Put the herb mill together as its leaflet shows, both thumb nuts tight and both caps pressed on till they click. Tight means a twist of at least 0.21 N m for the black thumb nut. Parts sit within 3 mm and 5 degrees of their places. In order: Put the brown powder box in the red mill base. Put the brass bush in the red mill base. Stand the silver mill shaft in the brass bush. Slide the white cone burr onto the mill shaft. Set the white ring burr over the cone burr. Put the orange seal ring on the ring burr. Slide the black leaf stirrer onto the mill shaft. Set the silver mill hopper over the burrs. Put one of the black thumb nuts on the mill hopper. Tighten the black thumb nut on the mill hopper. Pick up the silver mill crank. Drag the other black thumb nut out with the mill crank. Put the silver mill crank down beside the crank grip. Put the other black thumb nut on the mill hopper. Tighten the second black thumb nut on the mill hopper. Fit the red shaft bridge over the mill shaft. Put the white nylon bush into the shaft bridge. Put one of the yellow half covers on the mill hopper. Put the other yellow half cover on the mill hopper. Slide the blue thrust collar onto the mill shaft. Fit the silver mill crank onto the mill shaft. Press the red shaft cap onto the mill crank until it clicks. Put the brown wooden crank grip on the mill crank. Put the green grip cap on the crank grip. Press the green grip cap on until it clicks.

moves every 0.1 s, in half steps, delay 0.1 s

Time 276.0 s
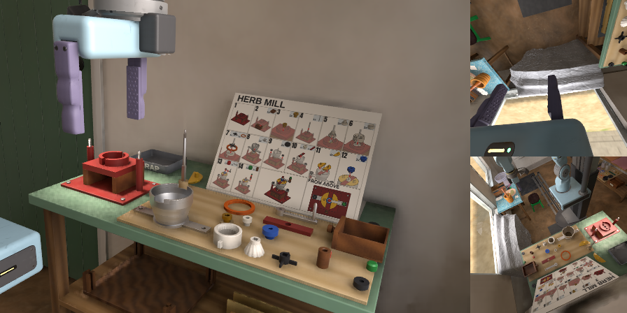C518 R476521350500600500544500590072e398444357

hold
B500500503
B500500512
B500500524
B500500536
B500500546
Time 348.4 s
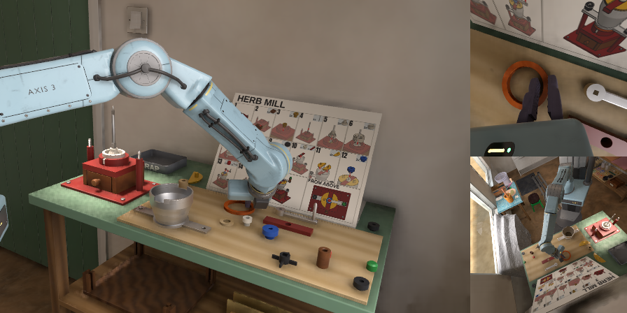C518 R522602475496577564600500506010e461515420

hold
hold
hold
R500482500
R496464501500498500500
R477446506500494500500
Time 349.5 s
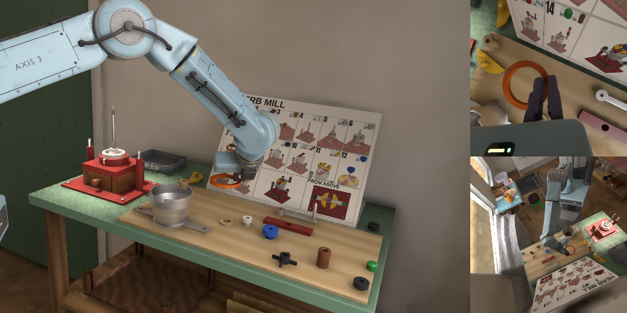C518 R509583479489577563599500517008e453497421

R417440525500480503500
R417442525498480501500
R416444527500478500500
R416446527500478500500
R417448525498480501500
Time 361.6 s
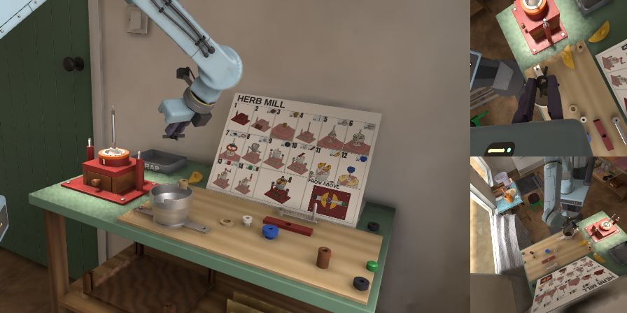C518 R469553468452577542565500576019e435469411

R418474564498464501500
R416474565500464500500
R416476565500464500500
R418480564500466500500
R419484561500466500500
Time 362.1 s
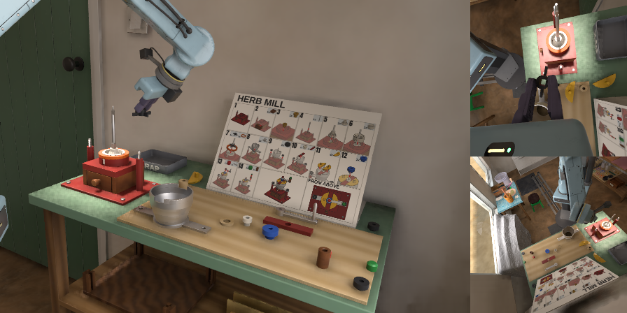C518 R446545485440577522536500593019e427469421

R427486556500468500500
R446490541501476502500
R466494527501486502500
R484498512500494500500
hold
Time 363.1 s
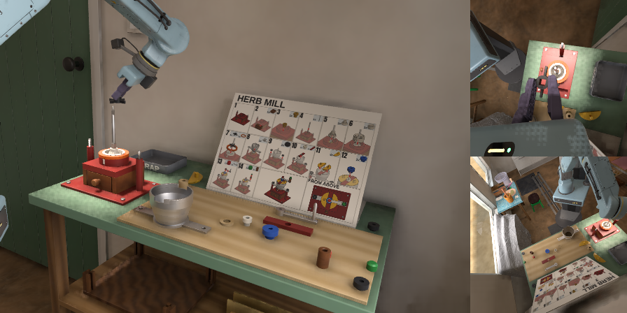C518 R428542499436577506510500599019e422472430

R477514529
R481522521
R489526513
R498528504502500499500
R500540500
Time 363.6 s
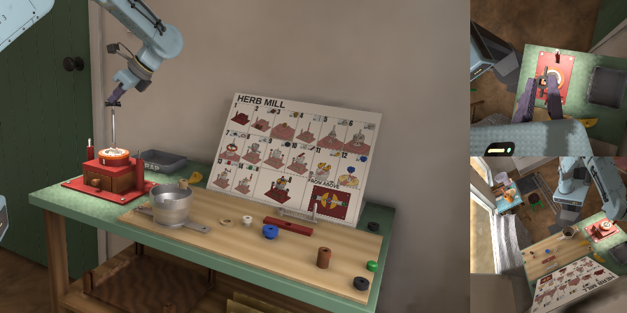C518 R424546505436577506510500600019e421475435

R500554500
R500564500
R502566499
R500564500
R500558500500500500500
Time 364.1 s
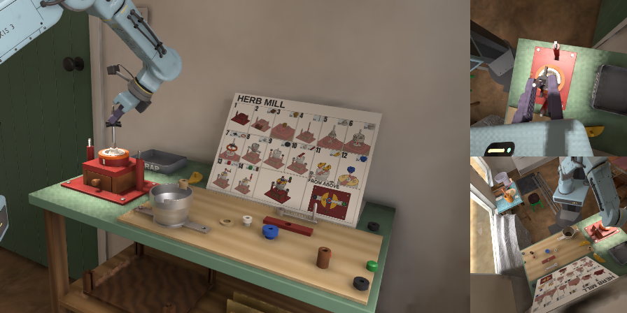C518 R424561504436577506509500600019e424480439

R499546498
R500530500
R500524500
R500522500
R500518500
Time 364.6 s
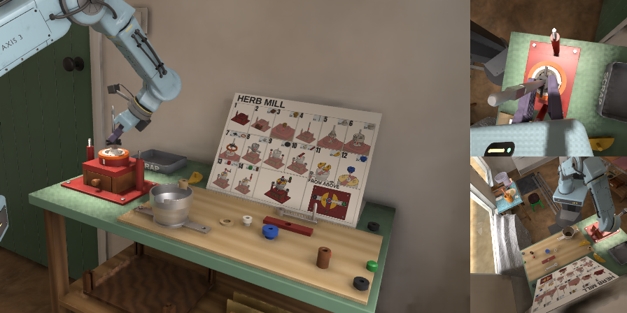C518 R424572505436577506509500600019e426486442

R501514502
R501508502
R500506500
hold
hold
R500506500500500500514
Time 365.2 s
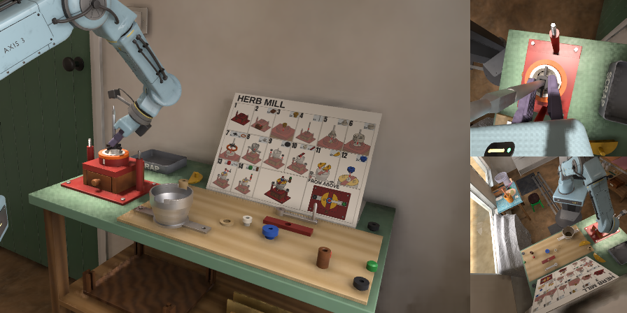C518 R424575505436576506509500600019e427487443

R500506500500500500505
hold
hold
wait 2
R500504503
R502500503
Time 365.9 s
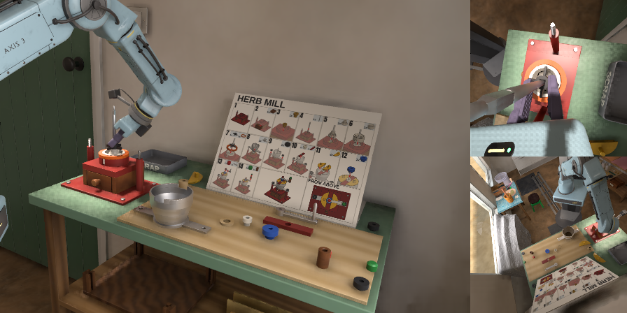C518 R424575505436576506510500600025e427488443

R511488502
R525474497
R540462483499498496500
R550458466500496493500
R555468443501494487500
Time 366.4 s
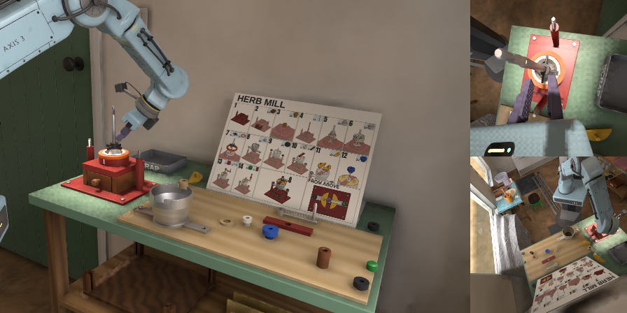C518 R430569503437578505508500600025e428486441

R557482422499492481500
R557490412498492480500e493456460
R559496411499492478500
R559500411499490478500
R559504411499490478500
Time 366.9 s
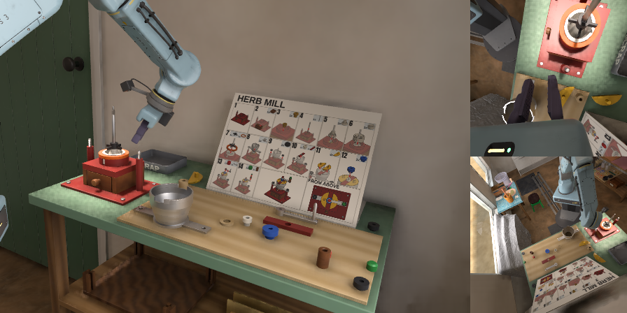C518 R445565483450587502502499600025e427475430

R560508412500492480500
R560512412500492480489
R558516413499492478500
R557520415499490478500
R555522419500492480500
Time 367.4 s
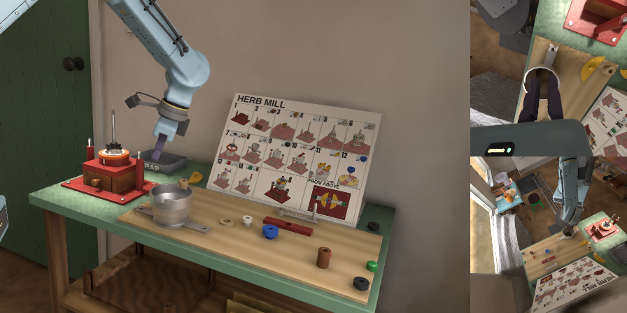C518 R461568459468595498494499600014e428468419

R550524426503492483500
R537520446501494487500
R524514465500498490500
R513506483
hold
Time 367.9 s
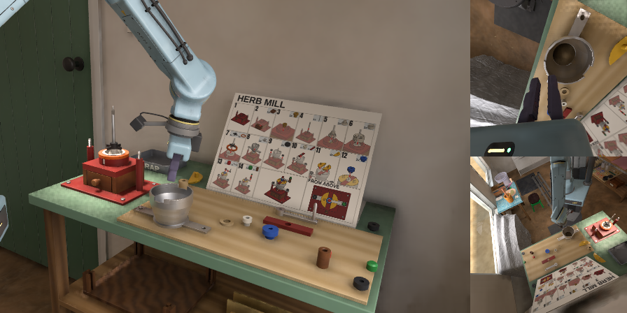C518 R473573441483598498488500599014e431467412

hold
R498500501
R500502500
R498516501
R498532501
R498548501500498500500
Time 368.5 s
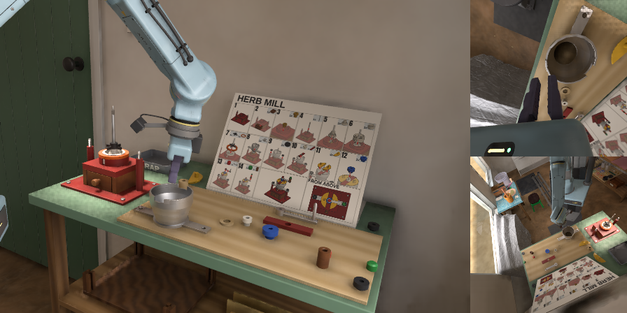C518 R473575441483598498488500599014e432467412

R500556500
R500552500
R499540498
R499526496
R501516494
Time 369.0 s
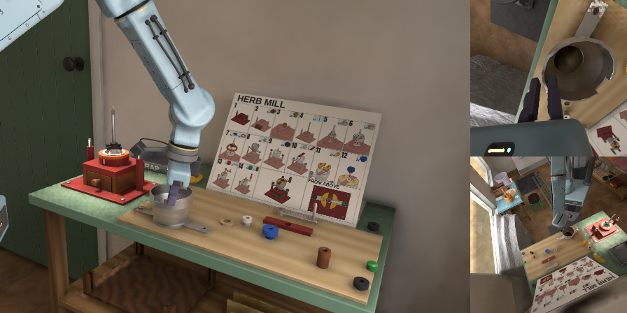C518 R473588441483598498487500599014e437474415

R502506496
hold
R500500500
R500500500500500500486
hold
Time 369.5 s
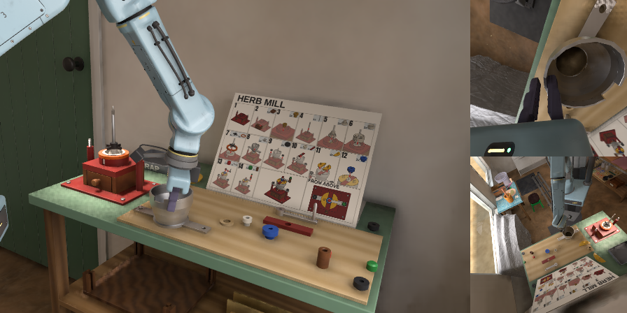C518 R473590440483598498487500599014e438475415

hold
hold
hold
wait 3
R498482501
R497462502
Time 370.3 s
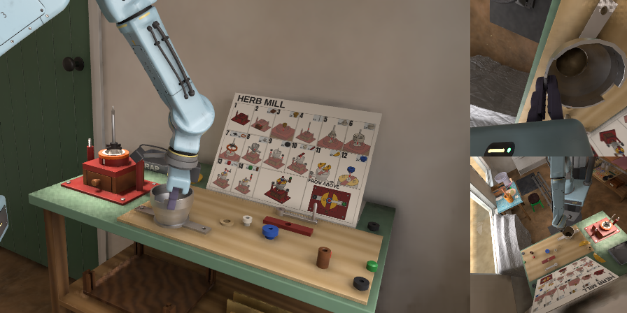C518 R473590440483598498487500599005e438475415

R485440513
R471428528
R458424540
R451424545
R446424549
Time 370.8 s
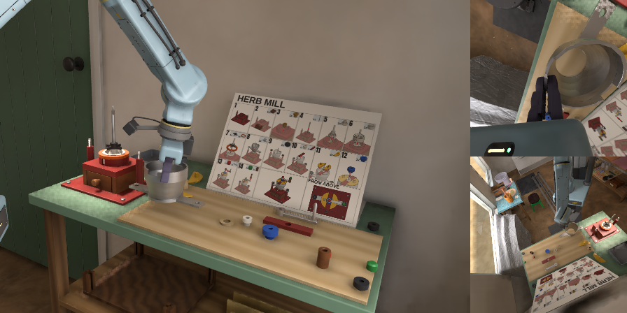C518 R467574446483599498487500599005e428466414

R446426551
R446430551
R444432553
R443434554
R443434554
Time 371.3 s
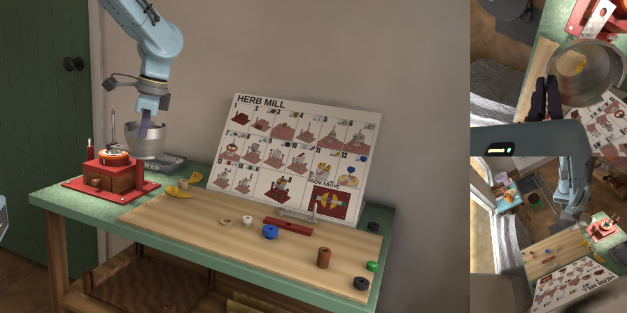C518 R452554460483599498487500599005e413457414

R441436555
R439440556
R439442556
R446450551
R459462539
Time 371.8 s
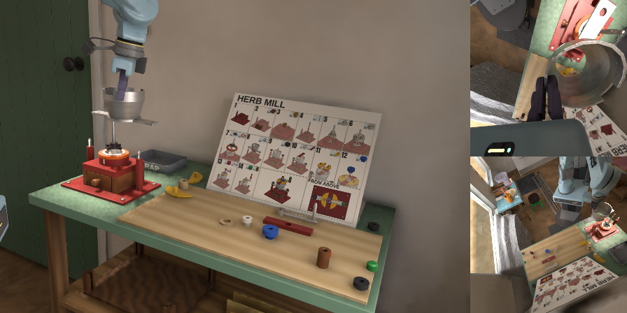C518 R436537475483598497487500599005e402453415

R473476527
R487488512
hold
hold
hold
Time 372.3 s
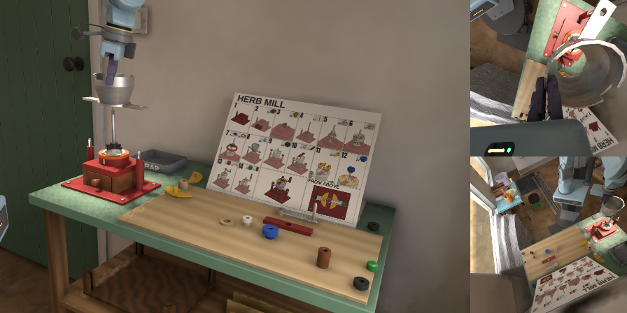C518 R429532481483598498487500599005e399453416

hold
R495500516503498500500
R487500534503496500500
R481504546503496500500
R481510546503496500500
R489518530503496500500
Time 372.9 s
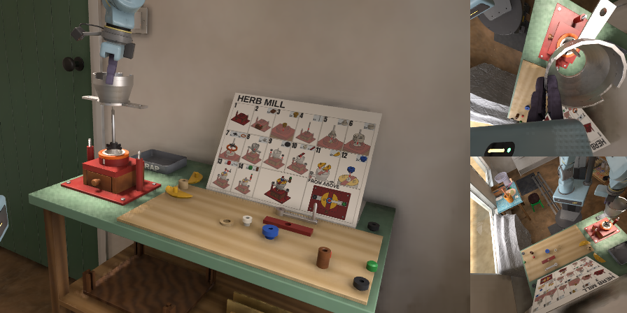C518 R427532487482598498485499599005e400454420

R495524511
R500534500
R500544500
R500556500
R500564500
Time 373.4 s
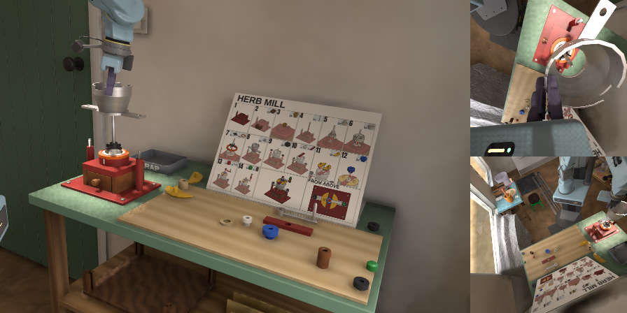C518 R425541491482598499483498598005e402457424

R500568500
R500564500
R500550500
R500534500
hold
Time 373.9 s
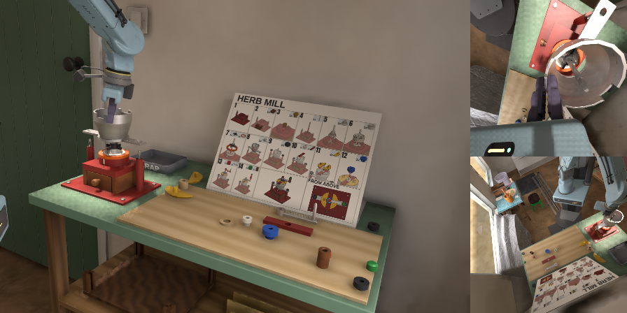C518 R425558491482598499483498599005e405462430

R500504500
R500498500
hold
hold
hold
R502502499
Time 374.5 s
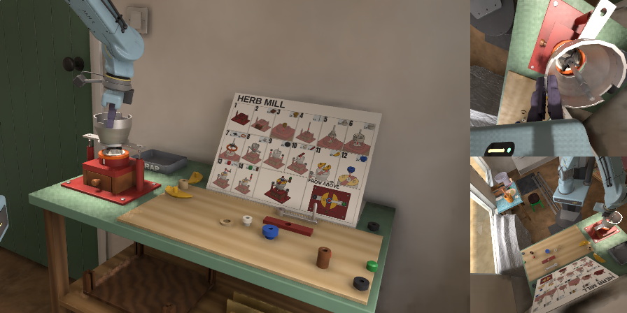C518 R425560491482598499483498599005e406463431

R502508499
R500512500
R500512500
R500514500
R501518502
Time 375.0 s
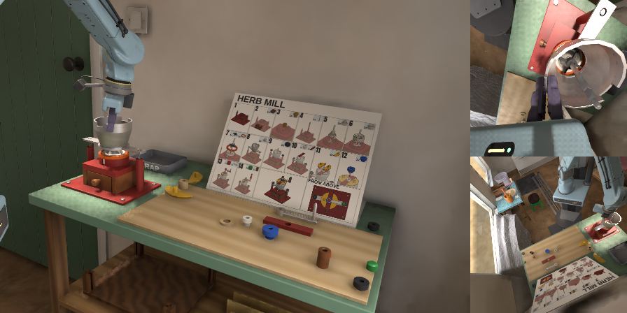C518 R425563491482598499483498599005e406464432

R500520500
R500516500
R500508500
hold
hold
R500502500498500501514
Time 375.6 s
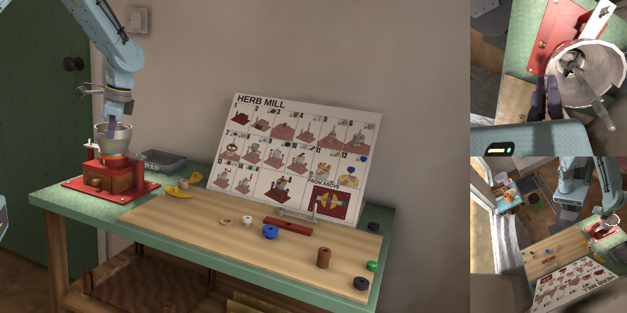C518 R425567491482598499483498598005e407466433

R500502500498500501505
R500502500500500500500
hold
hold
hold
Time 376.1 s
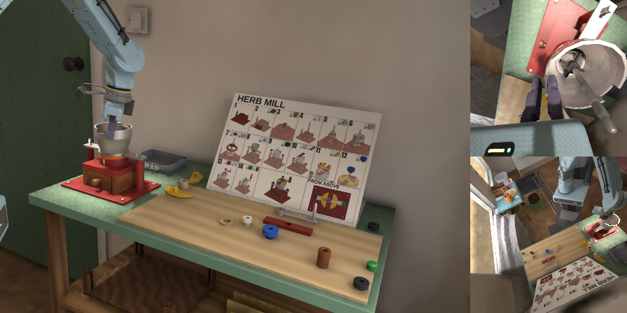C518 R425568491482598499483498598011e408466434

R500498503
R499494506
R499476506
R503458500
R517452485500510503500
R536456471499520506500
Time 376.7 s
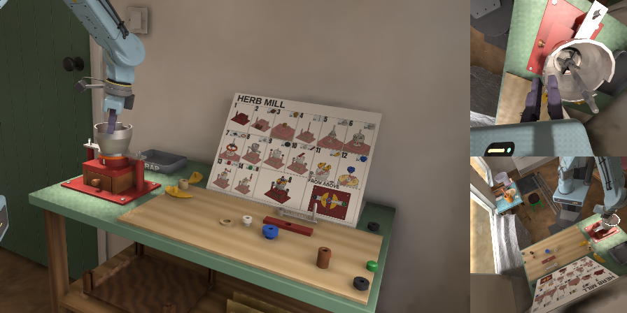C518 R425562492482598499483498598011e406464432

R555472460499528506500
R562488453500534507500
R567498449500538507500
R568500451500538507500
R568500451501536509500
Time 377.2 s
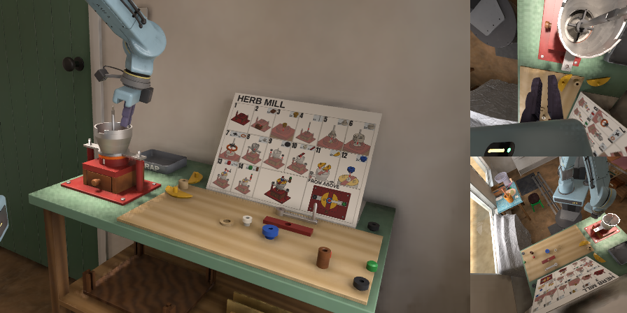C518 R440556481477597504511498599011e411461424

R570502450503536508524
R568504451502538506500
R568506451502538506500
R568508451505536506500
R568508451505536506500
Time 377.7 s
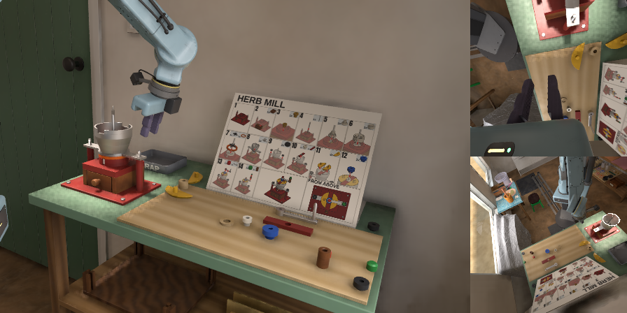C518 R459557467474595515545498589031e420462417

R571510451505536506500
R571512451505536506500
R570512450505536506500
R568514451504536505500
R570516450505538504500
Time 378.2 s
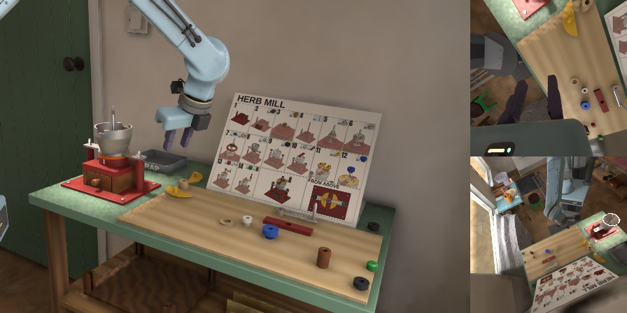C518 R476559455475593527570499571035e430465410

R571518451506538505500
R571518451506536505500
R571518451507536503500
R570518450508538501500
R571520448508538501500
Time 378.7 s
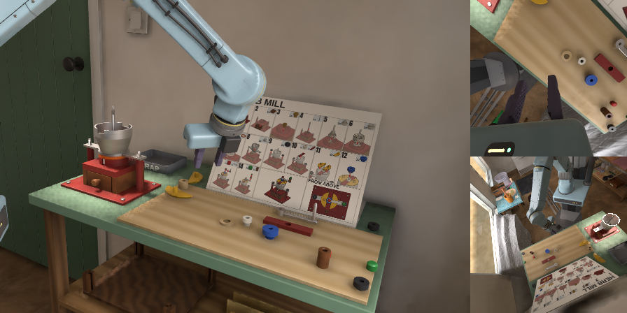C518 R498564440483590541592500539035e441471404

R572522450506536501500
R572524450506536501500
R572524450507538500500
R572524450509538499500
R572526450509536499500
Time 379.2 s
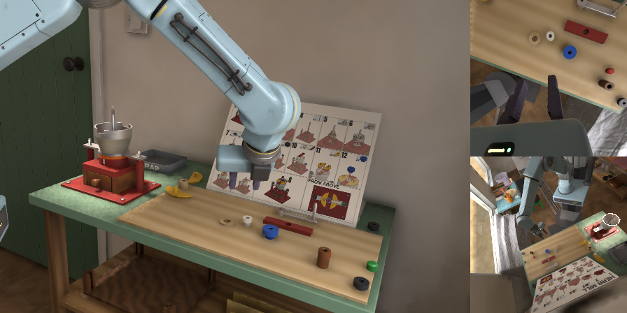C518 R518570426498587550600500504035e451480397

R572530450507536500500
R574532449506538498500
R573532447508538497500
R573532447508536497500
R573534447508536497500
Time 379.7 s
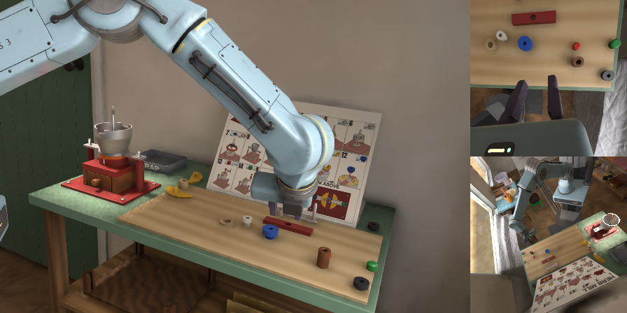C518 R538579412517583553595500469035e460492390

R574538449506538495500
R573540447506538495500
R571538451506536495500
R565536453505532494500
R550530464504526495500
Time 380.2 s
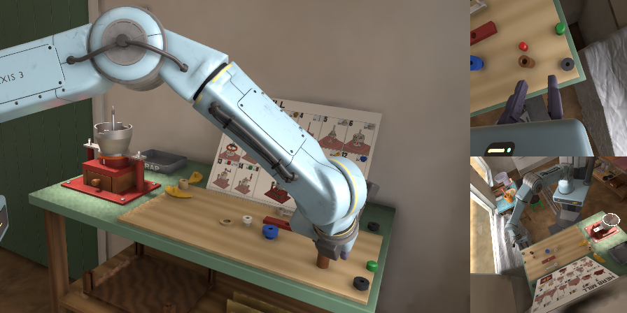C518 R558589397538579549579501438035e468507384

R532520477502518496500
R516508491
R506502498
hold
hold
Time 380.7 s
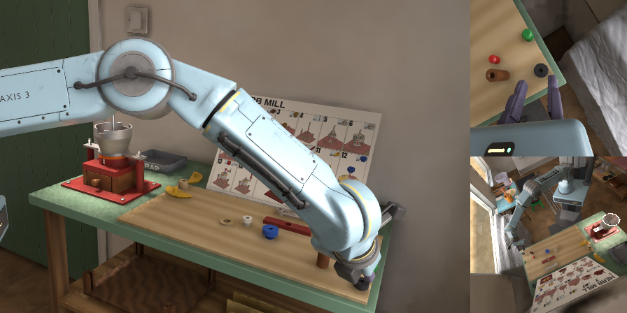C518 R566593391546577545569500428035e471515381

R509508509
R516516515
R518526519
R516528515
R508524511
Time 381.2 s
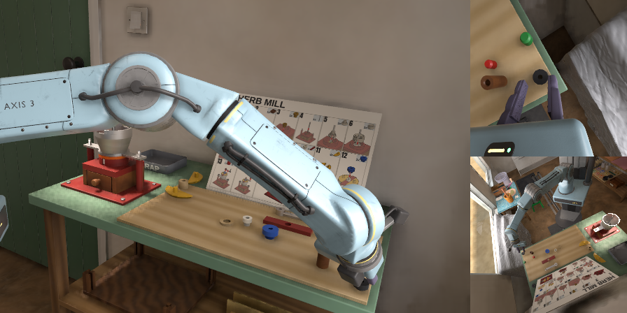C518 R568596393546577545569500428035e472521382

R499516506
R497508502
hold
hold
R500500500500500500465
